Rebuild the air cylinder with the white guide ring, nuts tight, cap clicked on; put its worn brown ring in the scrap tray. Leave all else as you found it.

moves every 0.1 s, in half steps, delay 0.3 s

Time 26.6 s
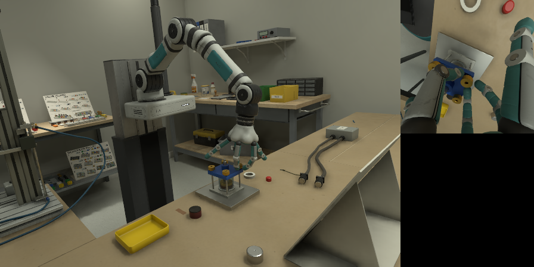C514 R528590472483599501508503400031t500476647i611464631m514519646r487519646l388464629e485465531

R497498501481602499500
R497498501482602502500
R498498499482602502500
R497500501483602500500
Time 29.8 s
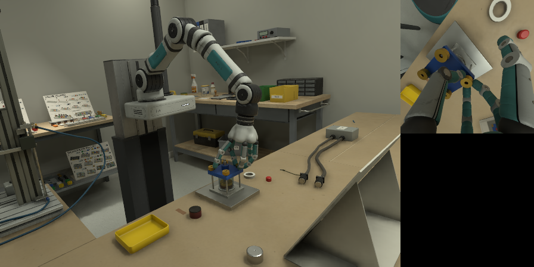C514 R529590472483599500559510420020t500481647i589471645m510514645r489514646l411471645e485465532

R497498501518398498500
R498498499517398500500
R498498499517398500500
R498498499517398500500t500510495r504497498
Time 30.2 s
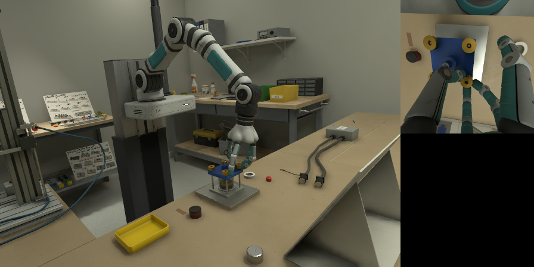C514 R529590472484599501598517495020t500481647i589471645m511513645r489514646l411471645e485465532

R498498499517398500500
R498498499517398500500
R498498499517398500500t500507496m496497498r502497498
R497498501517398500500t500502499m499499499r501499499
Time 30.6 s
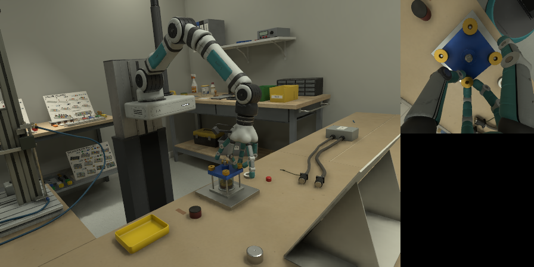C514 R528590472483599501574512566020t500482647i589471645m512514646r490515645l411471645e485465532

R499498502517402500500t500499501m500500499r500499500
R499498502507460498500t500498500r500499500
R497500501492540499500r500501500
R496498500485588501500t500499500m500501500
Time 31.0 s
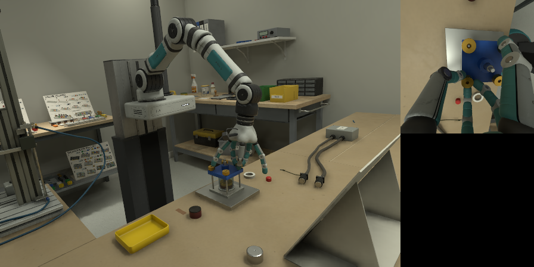C514 R528590472482598501507500600022t500482646i589471645m512515646r490515645l411471645e485465531

R498498499483602500500t500497500i502499499m501502500r498503500l498499499
R498498499482602502500
R497498501482602502500r499501500
R497498501483602500500t500499500i510497495m500501500r499500500l490497495
